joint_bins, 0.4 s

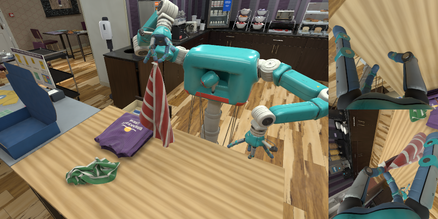R joints 102 44 -43 86 -108 100 85, 547 -124 1381, 66 15 -73, -70 47 -54, 1, tips 0 -5 122, 96 0 108, 0 9 122, -96 0 109. L joints 61 67 -65 111 -97 84 68, 422 293 959, 0 0 -100, 98 19 0, 33, tips 0 23 123, 91 0 113, 0 -23 123, -96 0 108. Torso joints 507. Base. Camera 1112 249 1590, -71 -44 -55, -51 86 -2

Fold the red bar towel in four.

136 103 120 120 127 128 137 0 128 128 128 128 128 128 128 128 128 128 128 128 128 128 128 128 128 128 128 65 128 128 128 128 128 128 128 128 128 128 128 128 128 128 128 128
